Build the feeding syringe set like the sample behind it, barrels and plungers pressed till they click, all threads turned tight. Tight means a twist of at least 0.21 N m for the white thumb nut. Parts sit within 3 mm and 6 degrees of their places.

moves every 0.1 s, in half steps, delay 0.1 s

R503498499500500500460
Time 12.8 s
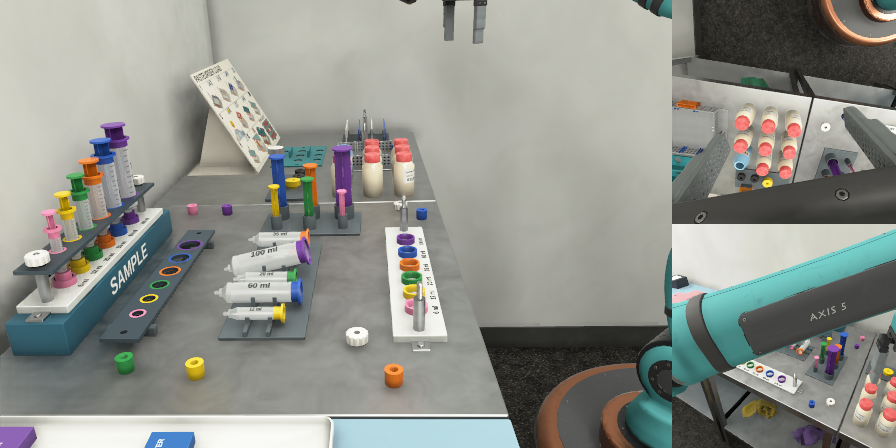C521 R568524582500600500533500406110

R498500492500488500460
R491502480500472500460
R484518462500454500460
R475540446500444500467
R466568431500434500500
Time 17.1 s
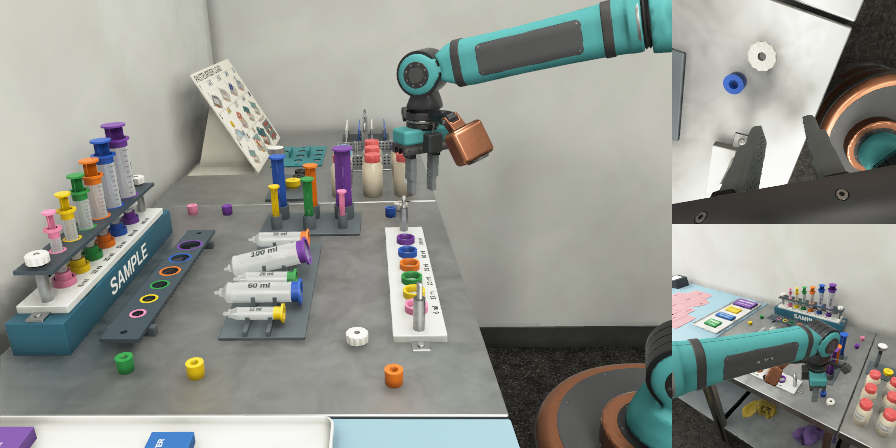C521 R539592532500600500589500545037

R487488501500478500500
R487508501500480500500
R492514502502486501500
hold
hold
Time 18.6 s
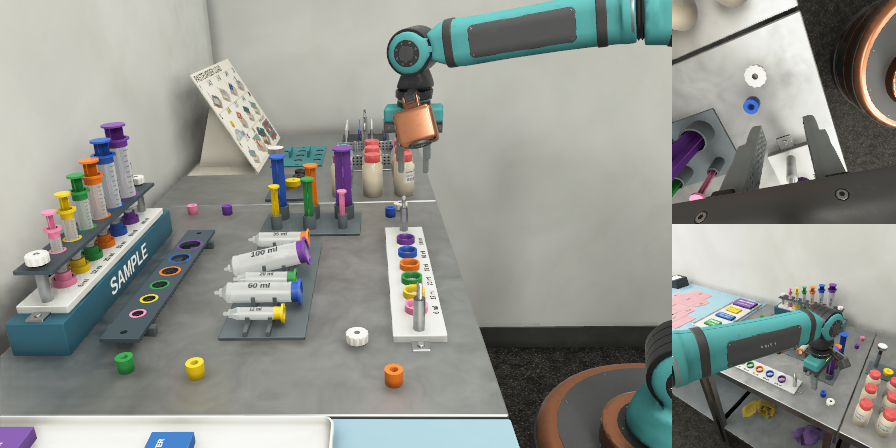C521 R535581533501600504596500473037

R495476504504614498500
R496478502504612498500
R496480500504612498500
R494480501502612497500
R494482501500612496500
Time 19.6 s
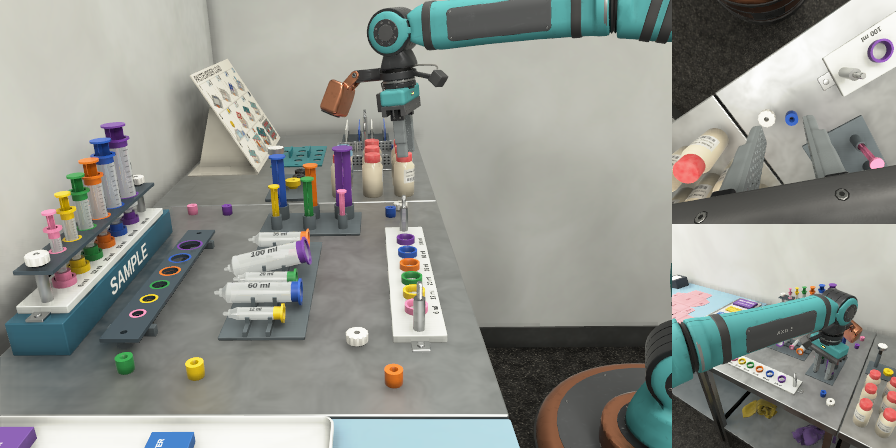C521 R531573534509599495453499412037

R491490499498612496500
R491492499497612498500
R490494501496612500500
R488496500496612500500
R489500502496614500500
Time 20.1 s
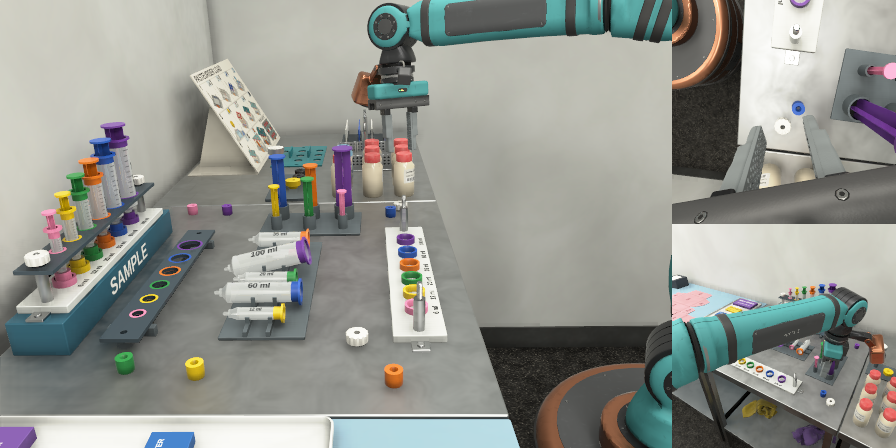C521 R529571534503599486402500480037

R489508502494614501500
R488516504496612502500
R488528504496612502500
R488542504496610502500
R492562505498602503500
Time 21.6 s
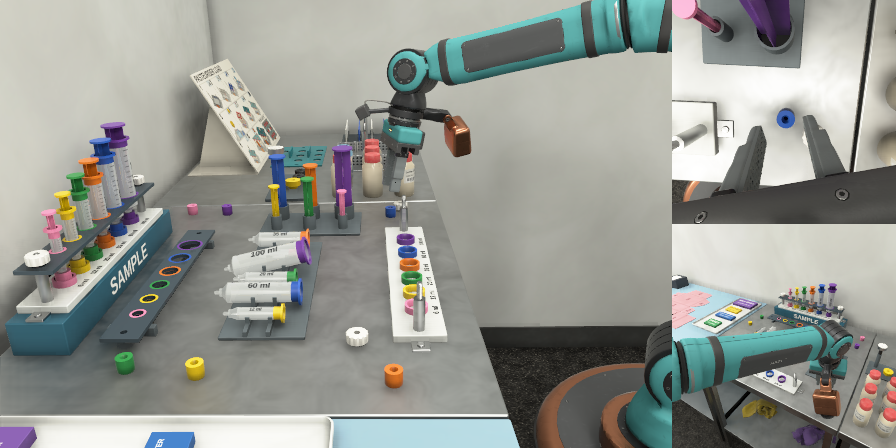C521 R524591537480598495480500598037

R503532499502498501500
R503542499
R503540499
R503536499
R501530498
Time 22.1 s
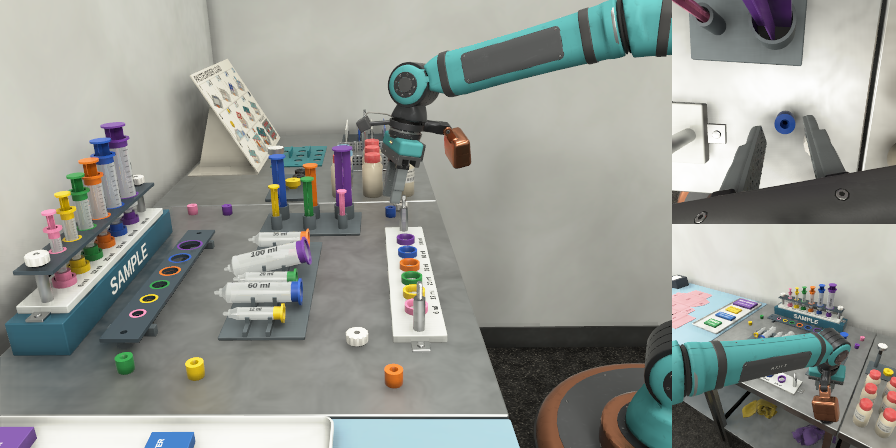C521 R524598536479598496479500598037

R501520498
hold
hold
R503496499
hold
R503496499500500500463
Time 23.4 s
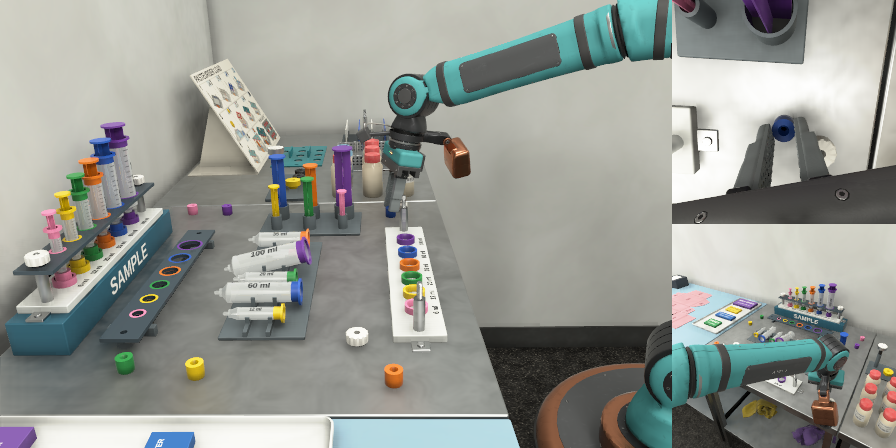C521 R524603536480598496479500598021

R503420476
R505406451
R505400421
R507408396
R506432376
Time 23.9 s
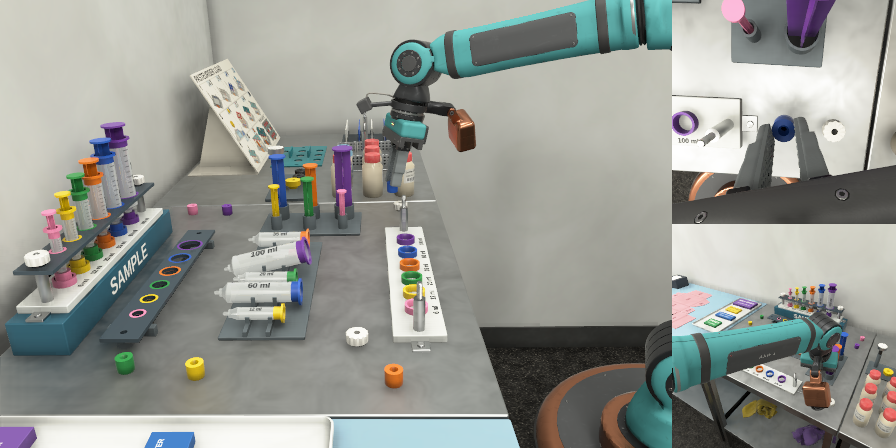C521 R524585527480598496479499598021

R507456362
R506488357
R508514356
R508538365
R506550378
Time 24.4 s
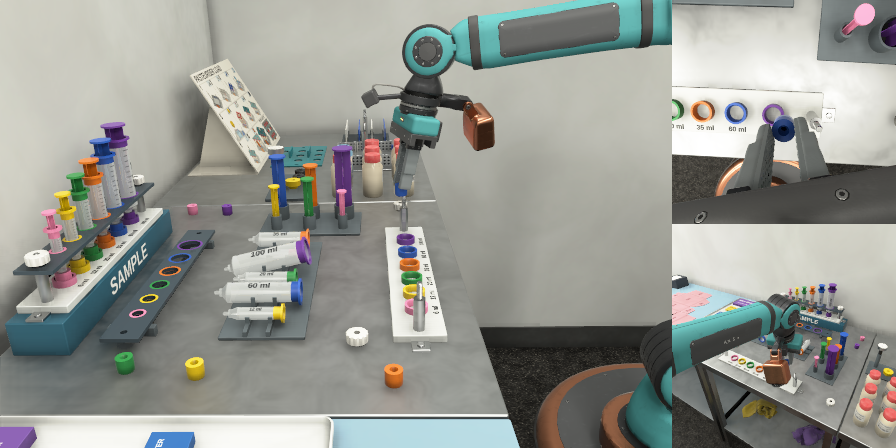C521 R526580496480598497479499598021

R506554409
R504548441
R504532472
hold
hold
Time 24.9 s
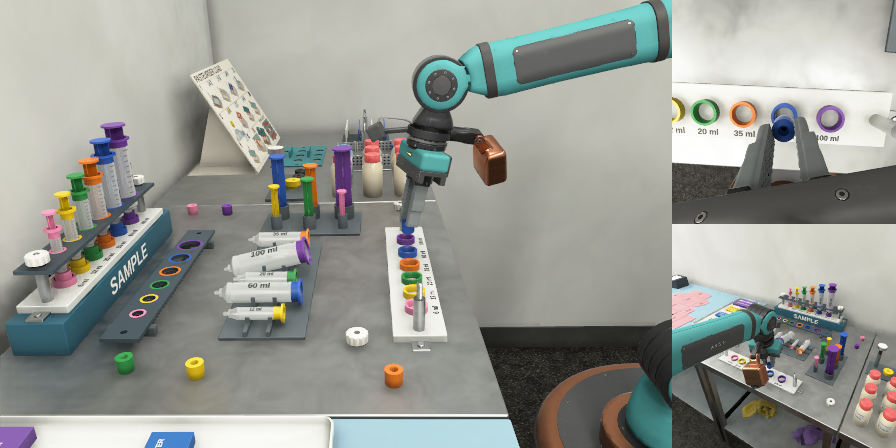C521 R526590481480598496479499598021

hold
R501518498
R499536497500502500500
R499544497
R500536500
R502528501
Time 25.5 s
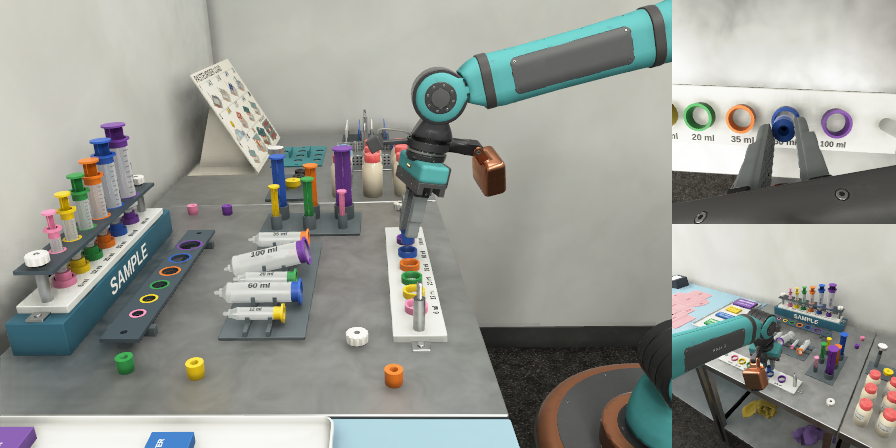C521 R526595480480598496479500598021

R502524501
R503516499
hold
hold
R503500499500500500515
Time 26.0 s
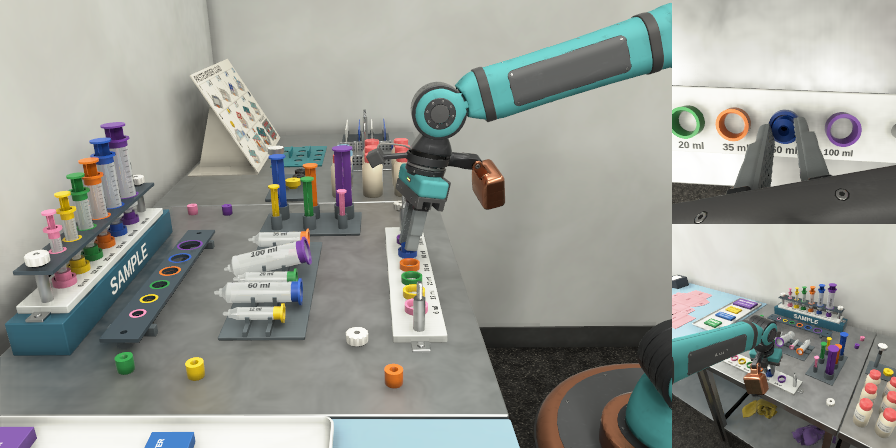C521 R526600480480598496480500598021

hold
hold
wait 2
R500496500
hold
hold
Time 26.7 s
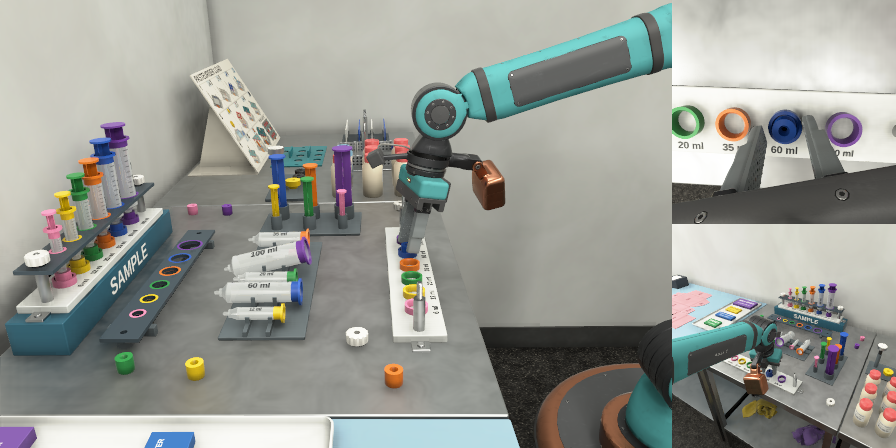C521 R526600480480598496480500598036

hold
R502476501499492502500
R503454502499482502500
R504428505499458502500
R502418508500432500500
R498406515500408500500
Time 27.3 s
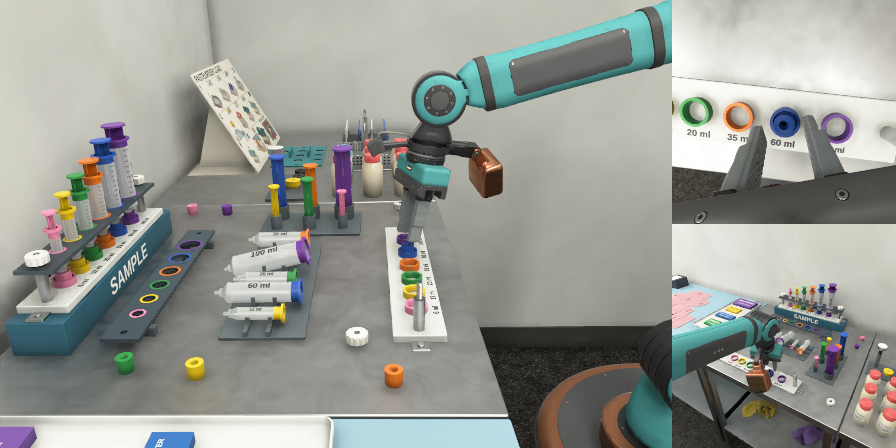C521 R526594481480598493469500595036

R494402520499396502500
R491402525499390502500
R486406529499388502500
R479414537500388500500
R474422541500388500500
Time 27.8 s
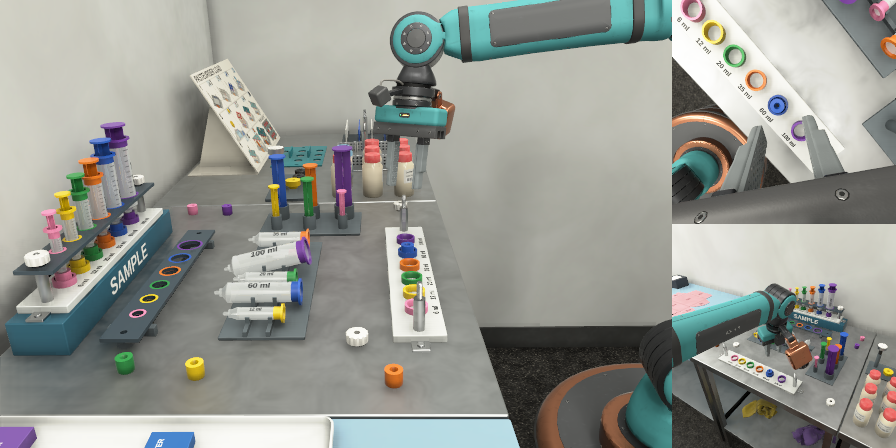C521 R524572485490598480411500545036

R467432545500388500500
R459438550500388500500
R449448555500388500500
R441456560500388500500
R433466561500388500500
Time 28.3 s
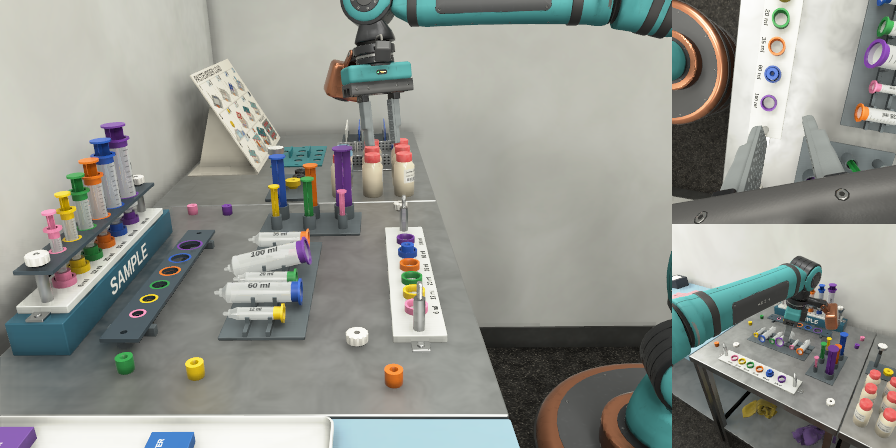C521 R516557496509598480409500460036

R423474565500388500500
R412484567502388501500
R403494571502388501500
R395504573502388501500
R388512576502388501500
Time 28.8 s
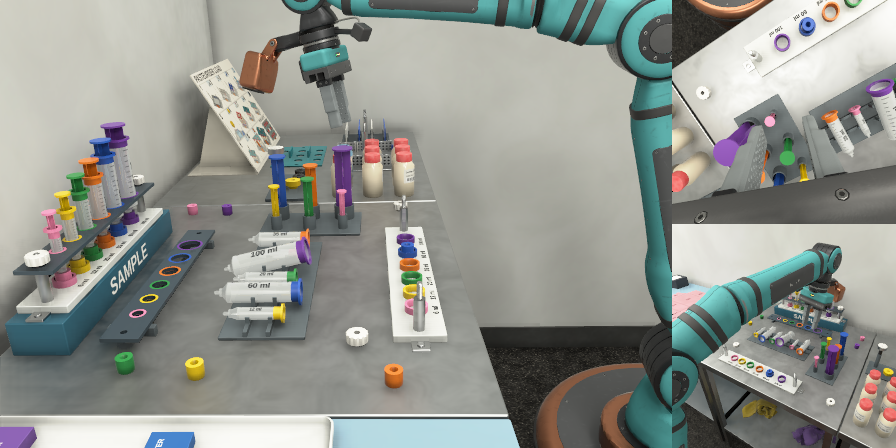C521 R497552511521598494473500404036

R381522576502388501500
R375530574501388503500
R373538573499392502500
R371544572499394502500
R373550569502398501500
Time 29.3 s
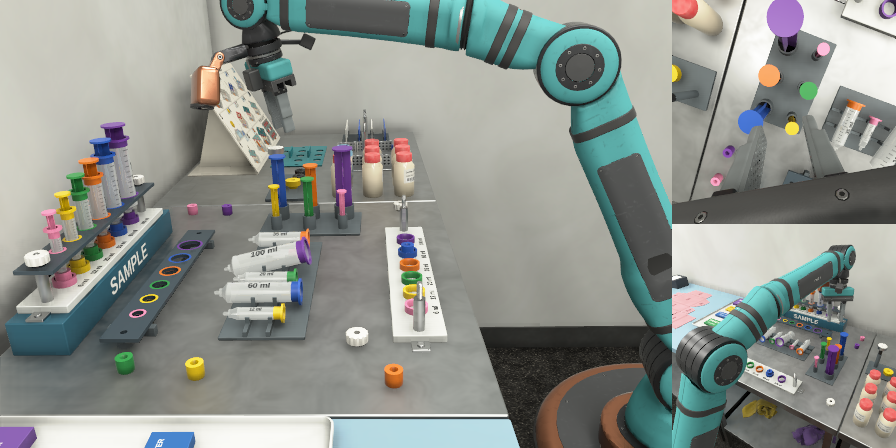C521 R470557528517598511556500417036

R373556566502400501500
R376562561502402501500
R377568559502402501500
R382576555502402501500
R389580552502402501500
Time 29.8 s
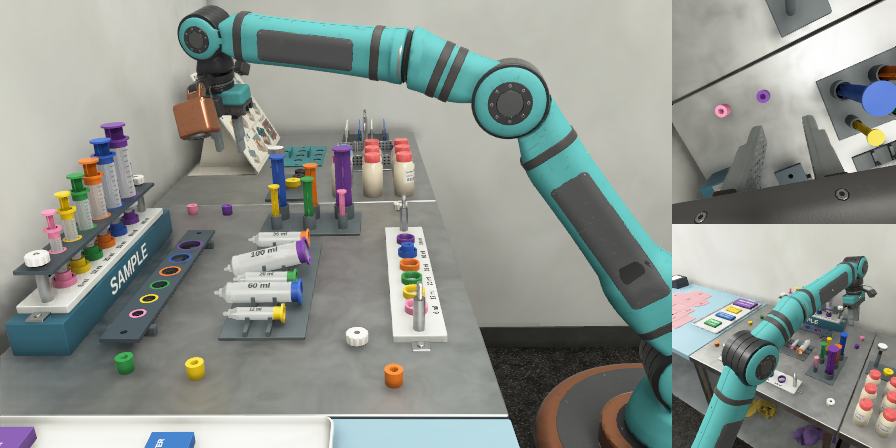C521 R440571542504598520598500482036

R401578544502410501500
R416572535502420501500
R440556524502438501500
R462542516502454501500
R481522507499474502500
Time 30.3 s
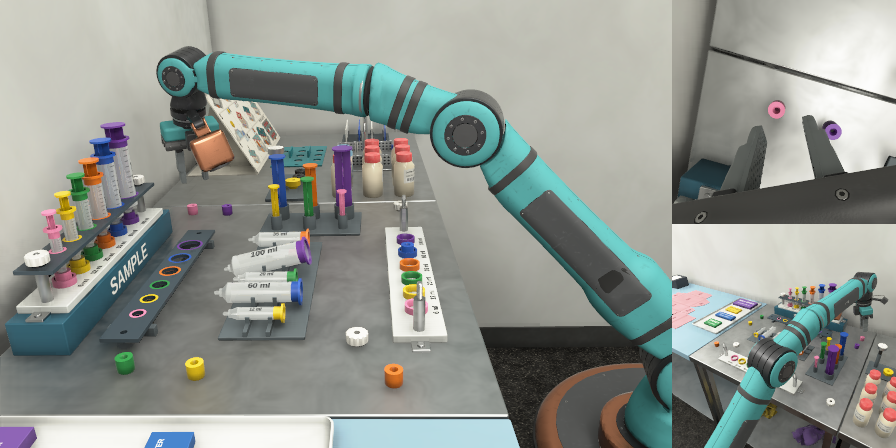C521 R419588552491598518588500547036

hold
hold
hold
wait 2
R504516498
R505532496503500499500
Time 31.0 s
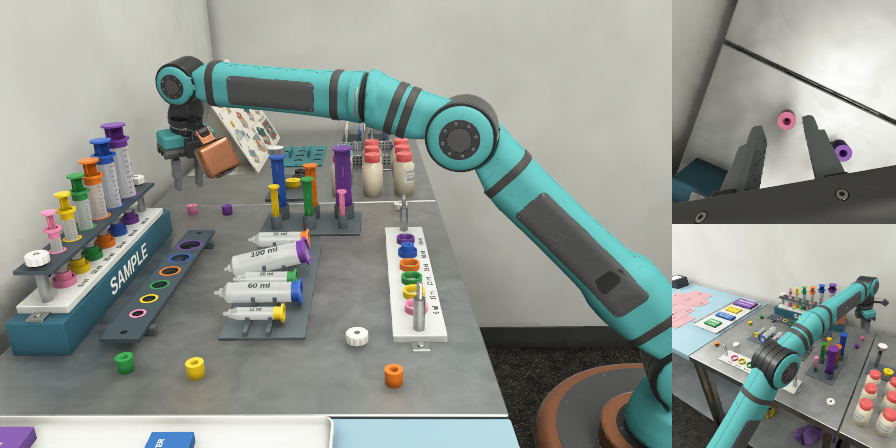C521 R416592553488598517582500557036

R506544494
R505540496
R506534499
R504530500
R503518499
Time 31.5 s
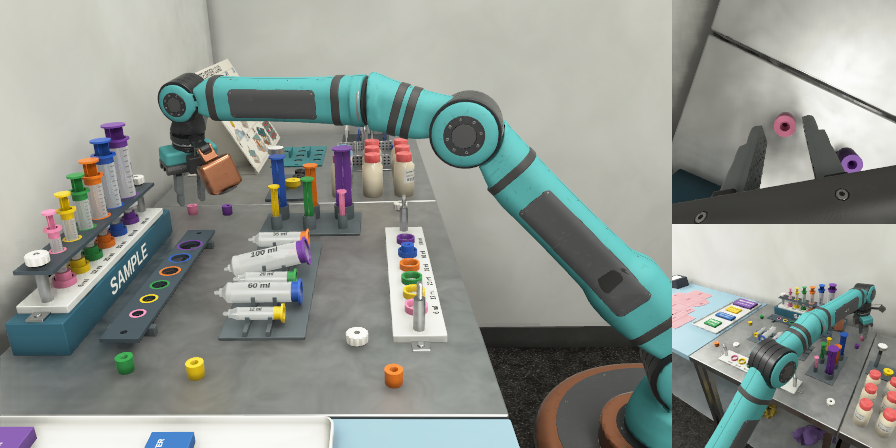C521 R416600552488598518582500557036

hold
hold
hold
R503496499500500500464
hold
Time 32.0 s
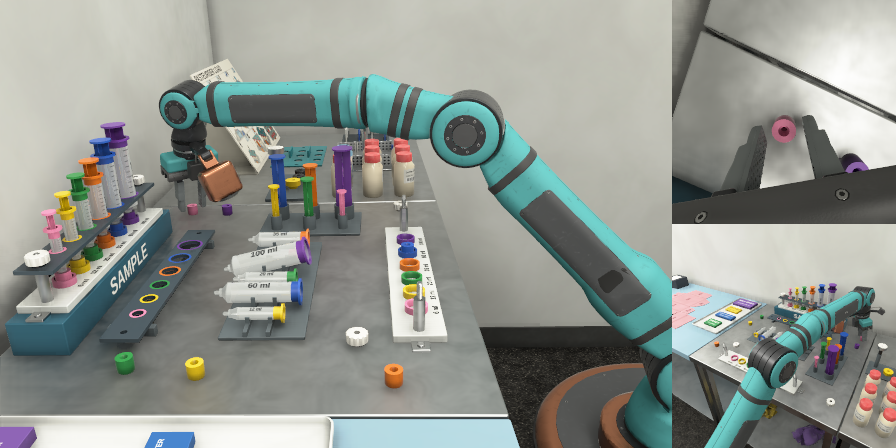C521 R416603552488598518582500557036

hold
hold
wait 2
R505478496
R508460491
R527450472
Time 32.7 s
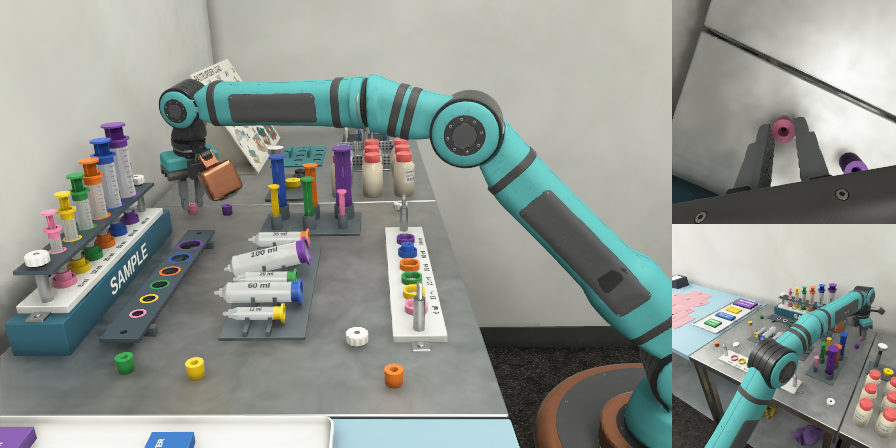C521 R417602552489598518582499557021

R548454447
R572460420
R589460400
R599466390
R602468387
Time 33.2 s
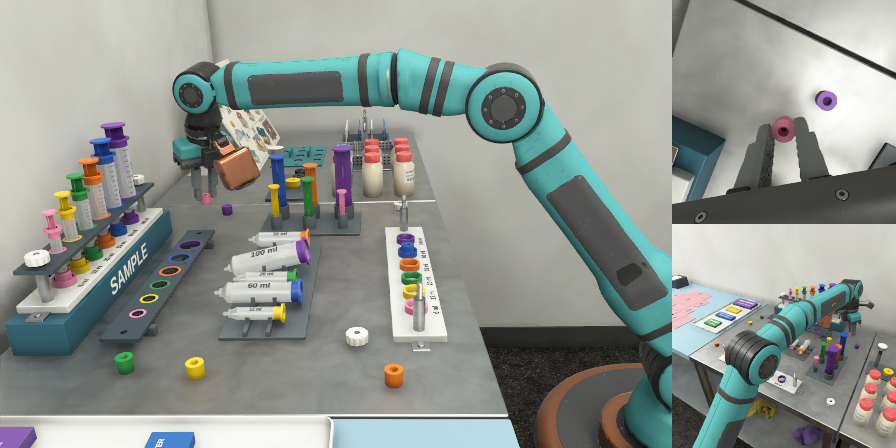C521 R430593538488598518582499557021

R601472386
R602472387
R602474385
R603474386
R603476386
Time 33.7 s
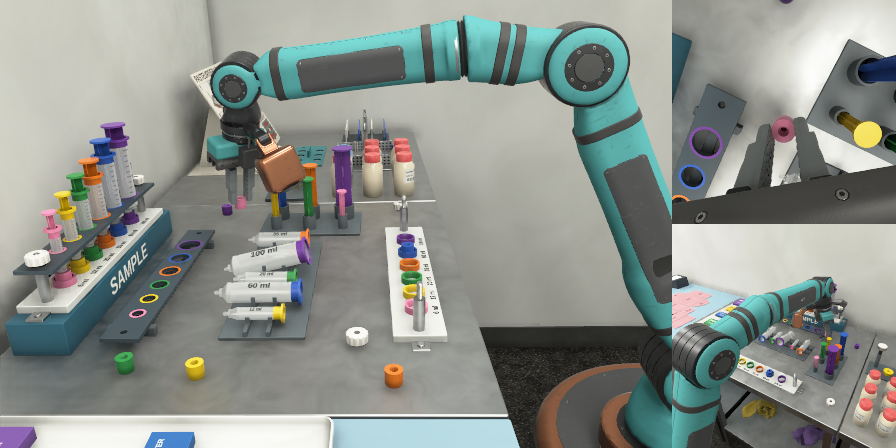C521 R452587512488598518583500556021

R602478387
R602480385
R602480385
R602482385
R603484386
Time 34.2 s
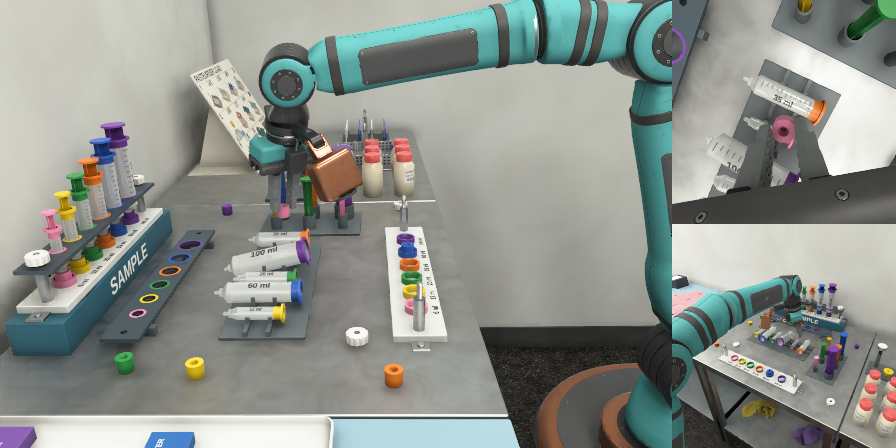C521 R475583487488598518583499557021

R603488386
R603490386
R602494385
R602498385
R602506385
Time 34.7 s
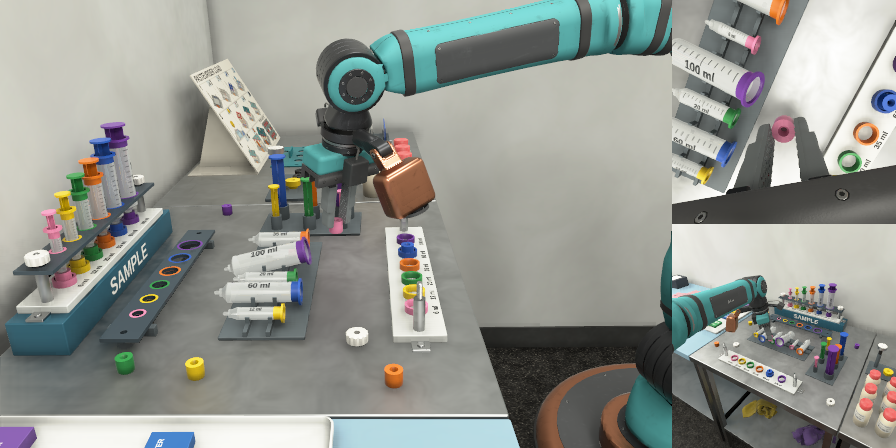C521 R498581461488598519583499556021

R601512386
R597522391
R588528402
R567536424
R545538448
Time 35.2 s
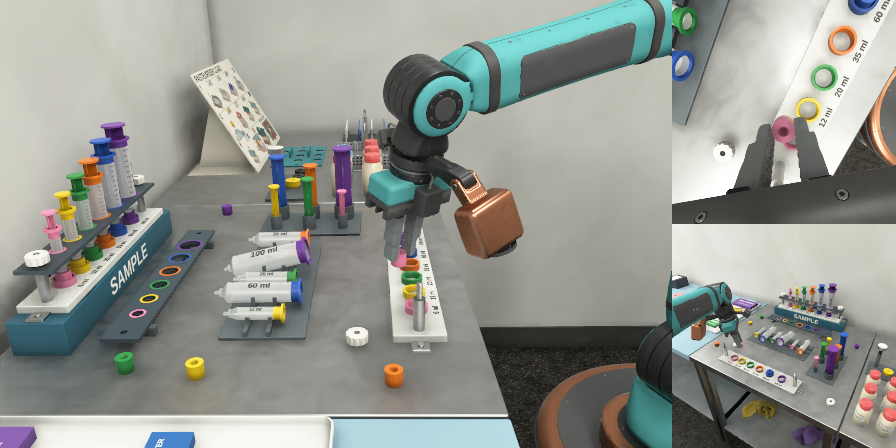C521 R520586437488597519583499557021

R522526473
hold
R503500499
hold
hold
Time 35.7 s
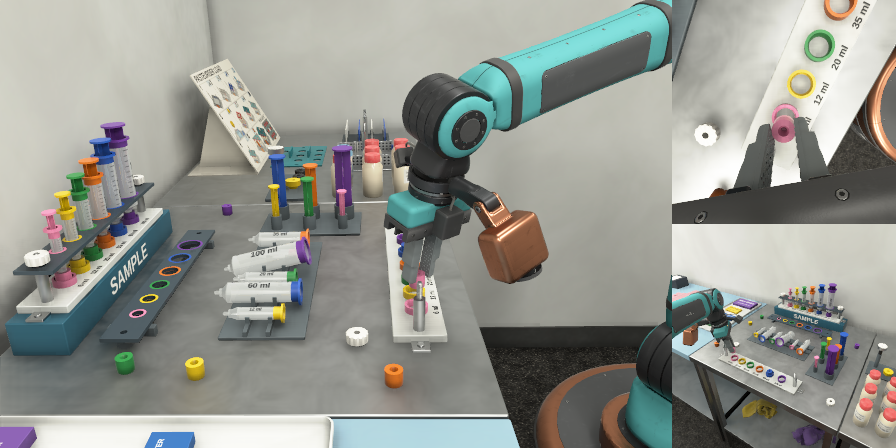C521 R524590433488598518582499557021

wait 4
R501518503499500502500
R501534503
R501542503
R502534501
R502528501
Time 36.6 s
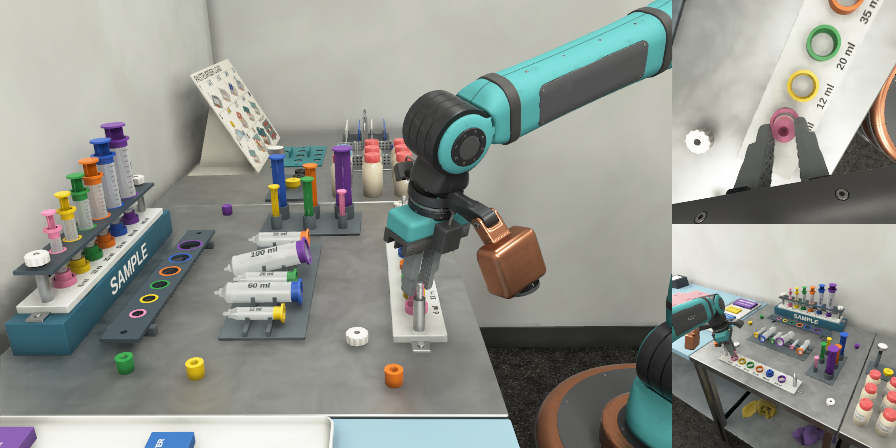C521 R523595433488598518582500557021

R502522501
R502514501
hold
hold
R502500501498500499515
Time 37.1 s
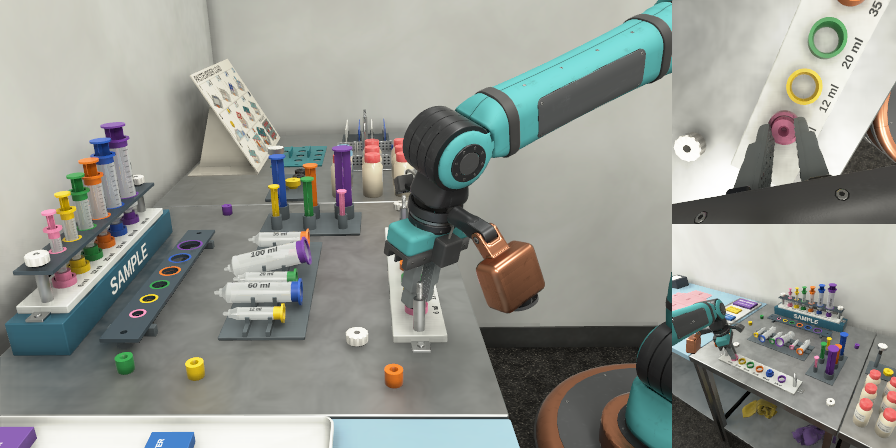C521 R523600433488598517582500557021

hold
hold
hold
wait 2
R500478500
R493460496
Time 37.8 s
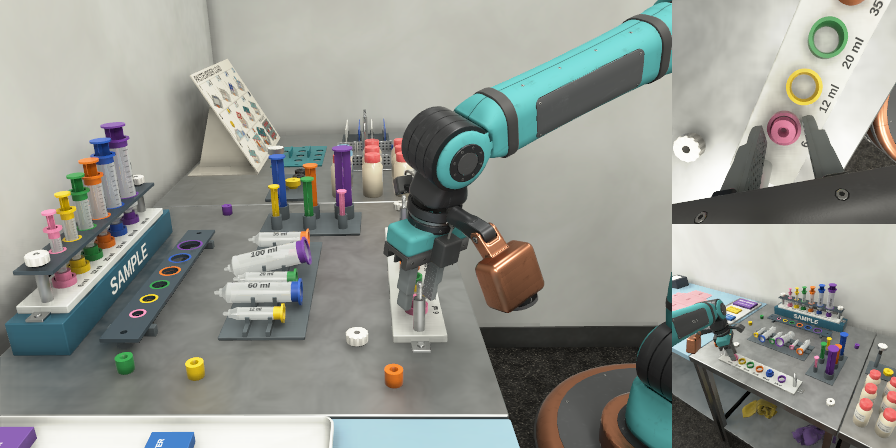C521 R523600433488598517582500557036

R471452486497500498500
R441460474495500497500
R405474463493500496500
R382482454493500496500
R370488448492500495500
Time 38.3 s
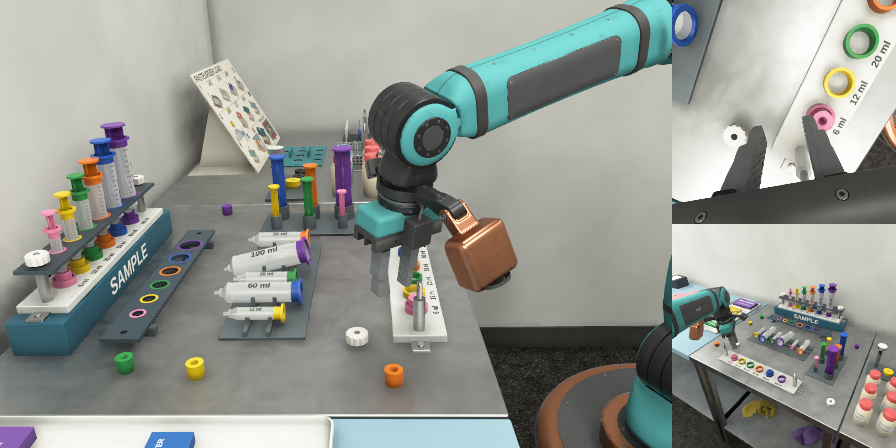C521 R511592428491599514582500557036

R364490445492500495500
R363492446490500496500
R363492446490500496500
R363494446490500496500
R364496445492500495500
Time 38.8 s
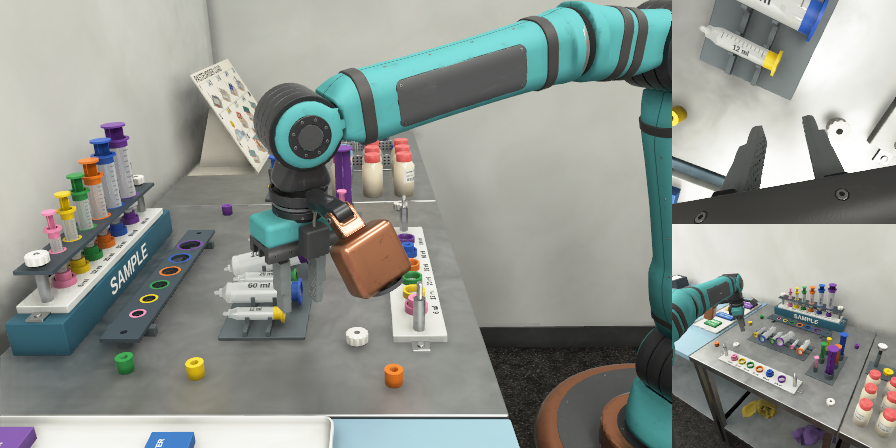C521 R481590415495600507583500556036

R370500448493500496500
R381502453492500497500
R405506463492500497500
R433508472492500497500
R465506485
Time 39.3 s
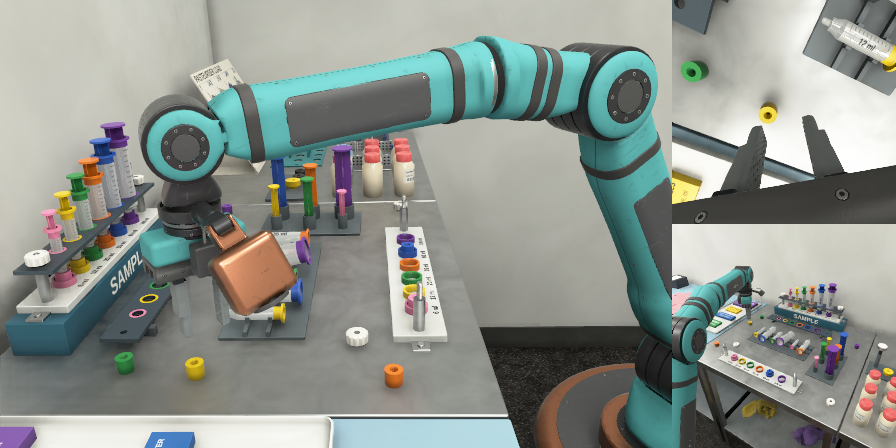C521 R454591404499600501583500556036

hold
hold
hold
hold
R504516498
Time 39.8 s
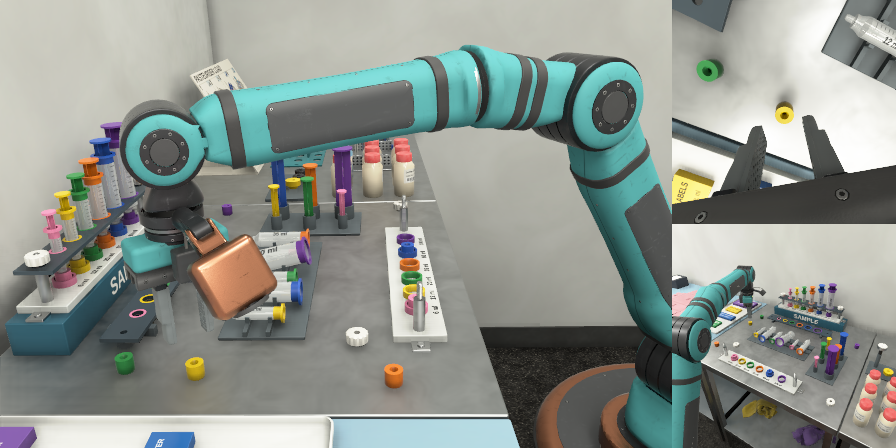C521 R451592403500600500583500556036

R505532496
R505542496
R503542499
R502536501
R502532501
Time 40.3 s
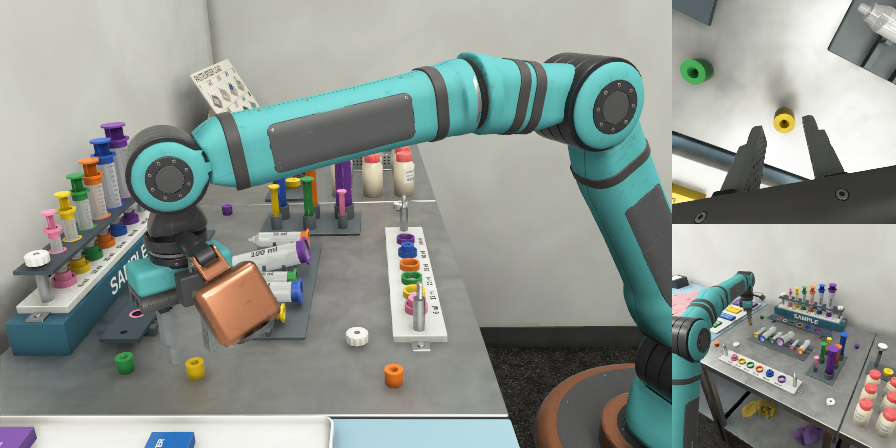C521 R451600402500600500583501556036

R502520501
hold
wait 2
R503496499500500500464
hold
hold
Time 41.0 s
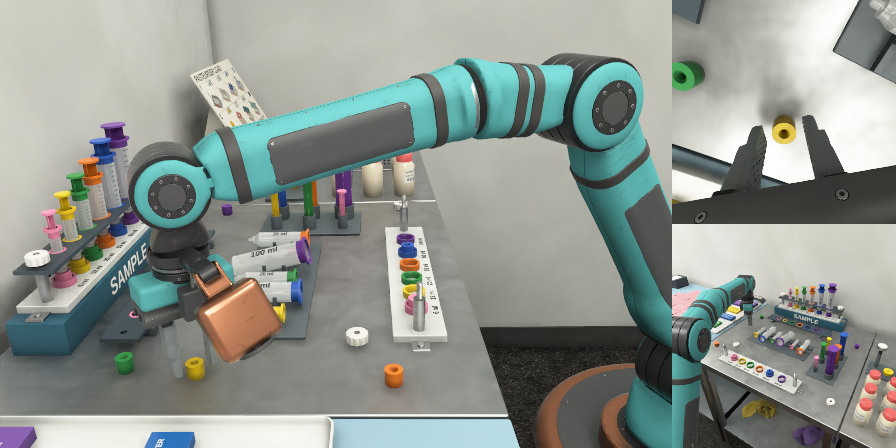C521 R451604402500600500583501556036

hold
hold
hold
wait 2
R505480503
R512464508
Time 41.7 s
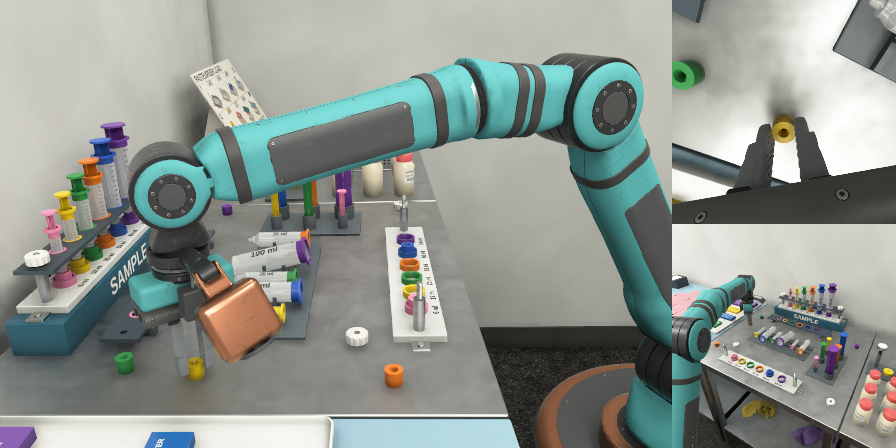C521 R451604402500600500583500556021

R538456522
R568464538
R601470557
R621474567
R632476572
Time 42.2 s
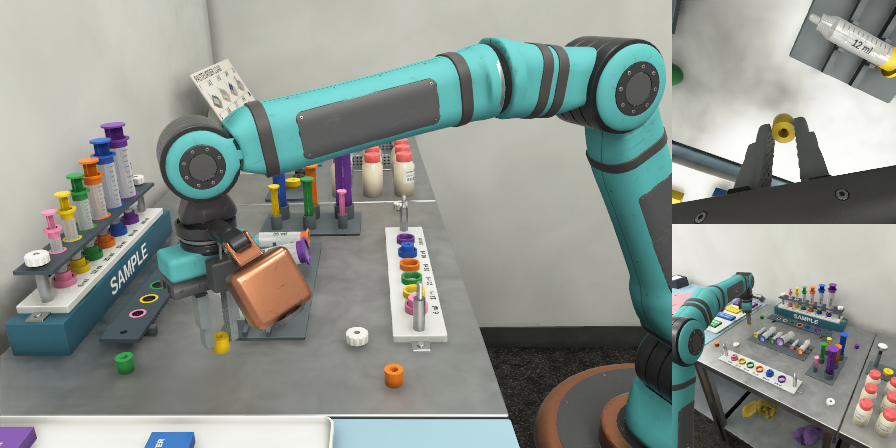C521 R461597408499600500583501556021

R635478574
R636480577501500498500
R636480577
R637482575
R635482574
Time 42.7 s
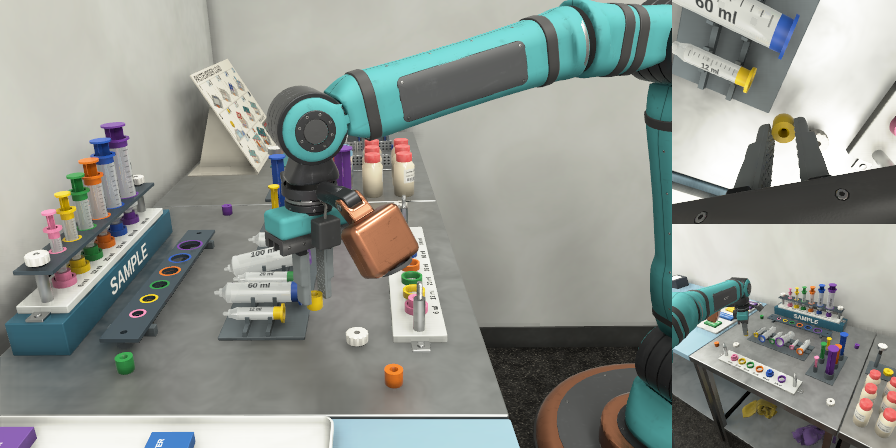C521 R491592425499600500583501556021

R632486572
R622488568
R601496554
R573502542
R540504523
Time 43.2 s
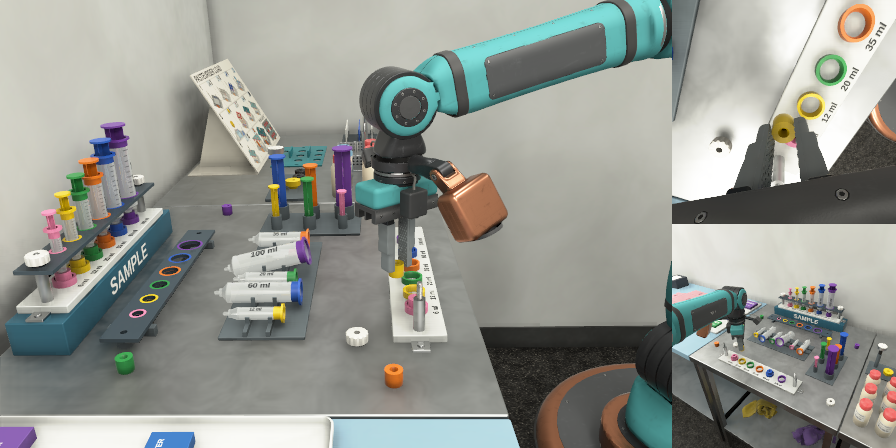C521 R519590441499600500582501557021

hold
hold
hold
R503518499
R503536499
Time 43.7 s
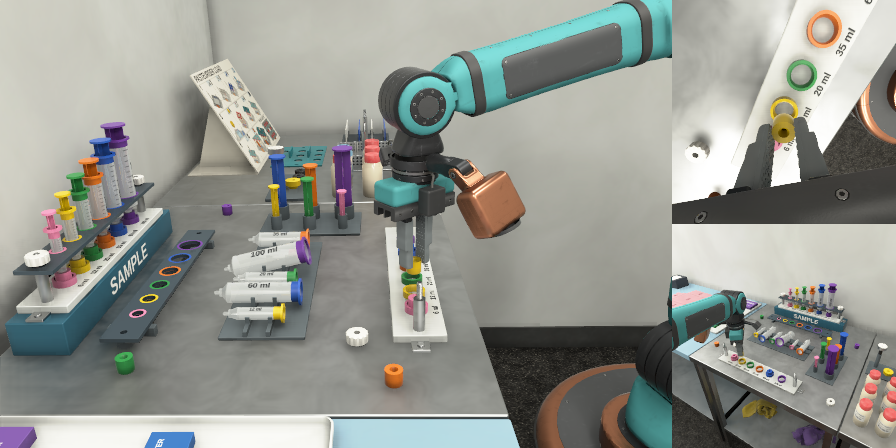C521 R524591444500600500583500556021

R503542499
R503532499
R503526499
R503522499
R500514500
